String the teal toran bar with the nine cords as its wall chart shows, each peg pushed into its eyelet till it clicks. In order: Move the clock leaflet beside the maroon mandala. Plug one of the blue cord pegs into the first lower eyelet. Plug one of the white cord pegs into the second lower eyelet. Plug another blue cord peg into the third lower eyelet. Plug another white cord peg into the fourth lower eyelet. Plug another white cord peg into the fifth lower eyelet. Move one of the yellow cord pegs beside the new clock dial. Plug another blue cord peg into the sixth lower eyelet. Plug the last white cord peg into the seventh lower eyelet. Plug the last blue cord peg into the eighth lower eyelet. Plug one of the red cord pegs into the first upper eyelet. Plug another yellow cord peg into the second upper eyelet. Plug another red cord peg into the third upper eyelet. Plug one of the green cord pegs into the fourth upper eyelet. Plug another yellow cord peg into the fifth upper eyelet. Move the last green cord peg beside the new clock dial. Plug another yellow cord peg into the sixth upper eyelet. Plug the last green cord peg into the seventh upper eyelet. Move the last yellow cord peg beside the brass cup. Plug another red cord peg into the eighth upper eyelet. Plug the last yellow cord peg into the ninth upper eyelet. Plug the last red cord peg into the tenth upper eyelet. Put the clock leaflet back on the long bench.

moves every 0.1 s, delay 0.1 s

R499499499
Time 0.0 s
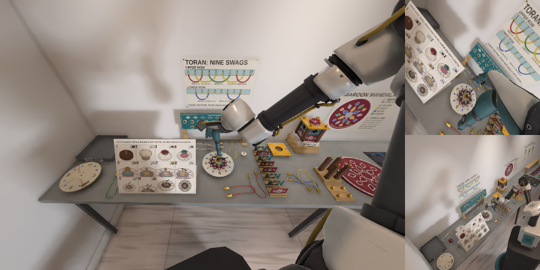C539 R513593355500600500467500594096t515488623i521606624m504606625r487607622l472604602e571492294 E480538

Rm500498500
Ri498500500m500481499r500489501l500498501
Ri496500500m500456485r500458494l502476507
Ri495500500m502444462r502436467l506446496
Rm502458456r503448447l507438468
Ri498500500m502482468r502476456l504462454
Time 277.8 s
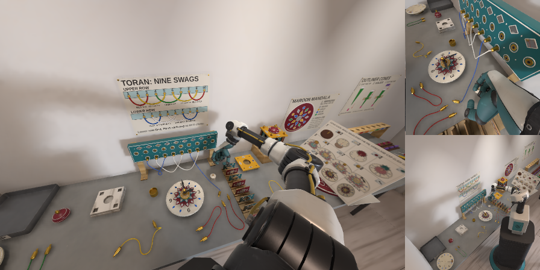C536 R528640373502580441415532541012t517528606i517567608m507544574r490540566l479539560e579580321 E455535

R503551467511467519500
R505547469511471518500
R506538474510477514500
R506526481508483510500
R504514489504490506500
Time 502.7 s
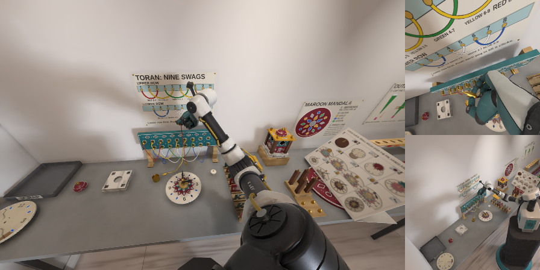C536 R471587397418556489529557577001t518535606i518557608m506545563r490543556l478542551e540597330 E455535

R498524505501513499500
R509526502501513496500
R523523500502514492500
R534518498503515490500
R546511497505517487500t501507497i501493496
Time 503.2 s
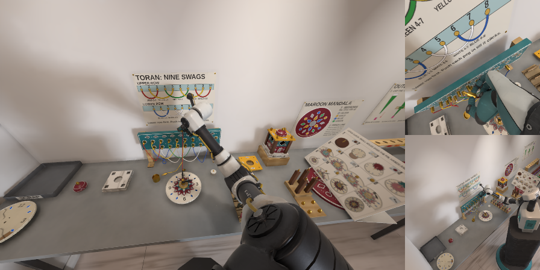C536 R475599400421560508548554570001t518535606i518557608m506545563r490543556l478542551e537605324 E455535

R555508497507519484500t501504498i501495498m500501499
R560507497509521483500i501496498
R562508497510523482500t501505498i501495497
R561511497511523483500t501506497i501494496
R560514497510522483500t500507497i501493496
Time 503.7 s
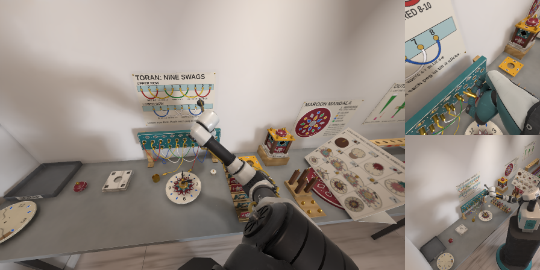C536 R502605400446574540580529553002t518534606i519557608m506546562r490543556l478542551e553607319 E455535

R556514498509520484500t501508496i502492496
R549513498508517486500t501509496
R537510499506513490500
R525509499504509494500t501506497i500494497
R511507499500506499500t501503499i500496498
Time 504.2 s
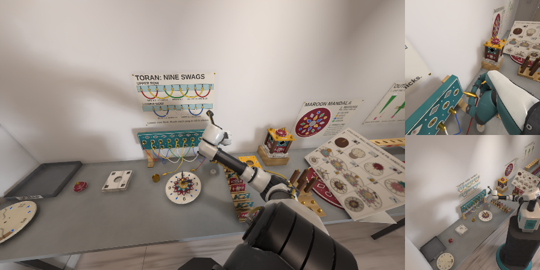C536 R526612400476576560595505531002t518534606i520557608m506546562r490543556l478542551e567605313 E455535

R498507499497504505500m500499501
R484508499493503513500
R476510500491502517500t500504498r500500501
R480507499492501513500
hold
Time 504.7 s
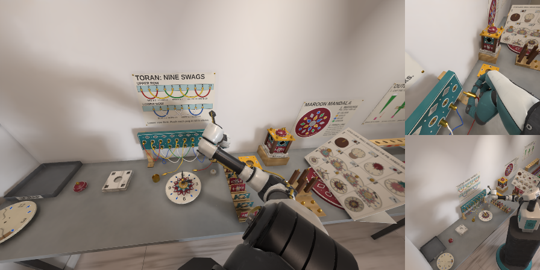C536 R522616400468577556595521524002t518534606i519557608m506545563r490543556l478542551e566605314 E455535

R497498499t500505498
Rt501504498i500496498
hold
hold
hold
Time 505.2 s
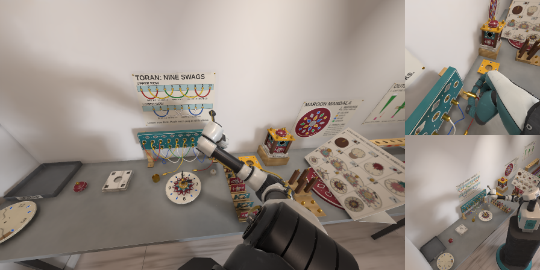C536 R521617400466577554594524524002t518534606i518557608m506545563r490543557l478542551e564606314 E455535

R482505498493500512500
R465511497486501524500
R457514497483502529500
R460513498483503526500t500506498i501495498
R468510500486502520500t500507497i501494497r500500499
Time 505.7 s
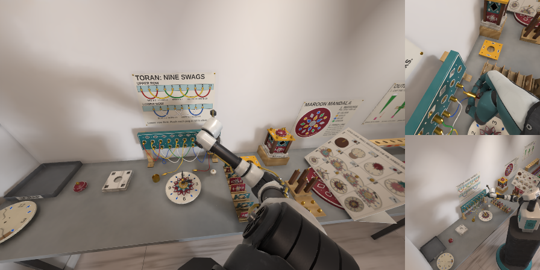C536 R509621399446573543584552516002t518534606i518557608m506545563r490543557l478542551e561605317 E455535

R476506503490501514500i501493496
R485503510494500508500t501508496i502492495
R491500514497500504500t501505498i501495497m500500499
R495499511t501503498i501496498
Rm500501500
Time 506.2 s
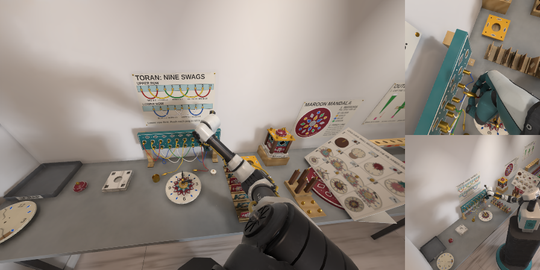C536 R500624403434567535573568507001t518534606i519557607m506545563r490543556l478542551e552606320 E455535

Rm500500501
Rt500504499
hold
R500498499
hold
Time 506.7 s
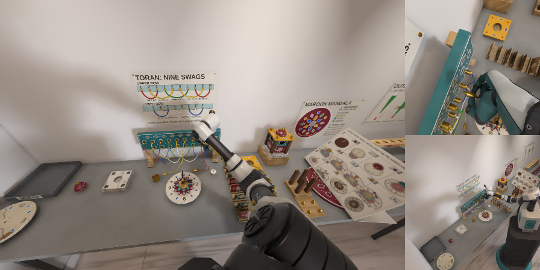C536 R499624404434567535573568507002t518534606i519557608m506545563r490543556l478542551e550606321 E455535

hold
hold
R500498503498501500500
R500499507497502500500
R499499509497502500500
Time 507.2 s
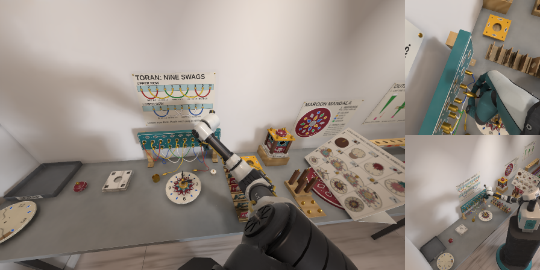C536 R500624405435567534573568505002t518534606i519557608m506545563r490543556l478542551e550606321 E455535

R498499508498502500500
R498498506
R499498504
R500498504
R500498504500500500500
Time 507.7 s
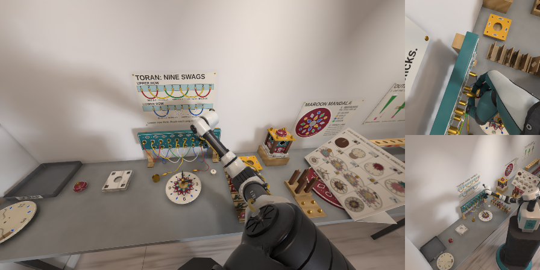C536 R499624408435568534573568502002t518534606i519557608m506545563r490543556l478542551e544605323 E455535

R499498505
R499498505
R499498503
Rt501505498
Rt502506497i501495498
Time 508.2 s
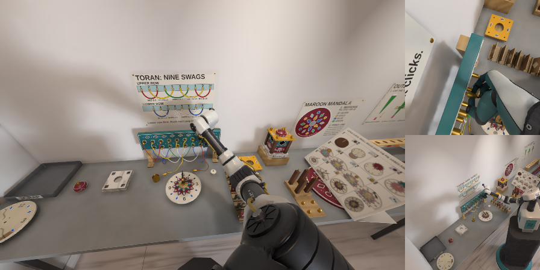C536 R499624411435568534573568502002t517534606i519557608m506545563r490543556l478542551e541605325 E455535

Rt502507497i501494497
Rt502508497i501493497m500500499
Rt500504498i500496498
R500498499t500499500i500499500m500500501
Rt500497501i500502500m500500501
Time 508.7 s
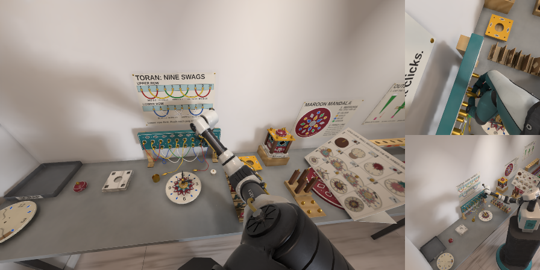C536 R499624411435568534573568502002t518534606i518558608m506545563r490543556l478542551e541605325 E455535

R501498498t500497501i500502500
R500498495t500498500
R500499489
R499500485t500501500i500502500m500499502r500499502l500499501
R499501483t500501500
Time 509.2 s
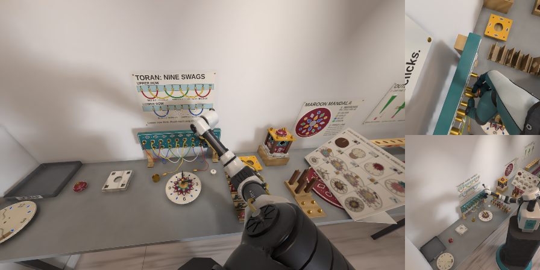C536 R499624409435568534573568502006t517531606i518560608m506545564r490543556l478542551e543605324 E455535

R499500487m500499505r500500503l500500503
Rm500500506r500499504l501499504
Rm500500506l501499503
Rm500500505l501497504
Rr500500502l501498503
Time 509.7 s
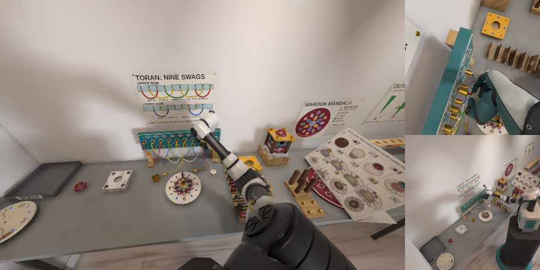C536 R499625405435568534573568502005t517532607i518562608m506543571r490541561l478540555e546606322 E455535

Rr500500502
R500498498m500500501r500500502l500500502
Rt500505500i500495500r500499503l500501502
R500498499
Ri500495500
Ri501495500r500500501
